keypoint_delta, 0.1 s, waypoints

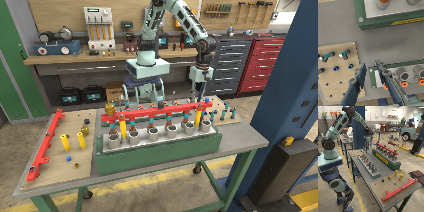R 209 437 750, -1 100 0, -93 -1 -37, 32. Base. Camera 567, 1 54 84, 100 -3 0

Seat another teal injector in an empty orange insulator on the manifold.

R567500492501499500500500501
